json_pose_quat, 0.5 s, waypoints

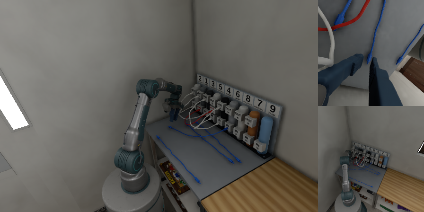R 471 324 70, -29 -9 -95, -91 -28 31, 21. Base. Camera -55 -765 867, 33 82 -48, 89 -43 -13
{"arm": {"position": [0.471, 0.324, 0.070], "rotation": [0.124, 0.795, -0.586, -0.093], "gripper": 0.021}, "base": [0.000, 0.000, 0.000]}

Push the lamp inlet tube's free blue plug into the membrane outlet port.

{"arm": {"position": [0.463, 0.322, 0.058], "rotation": [0.123, 0.795, -0.586, -0.093]}}
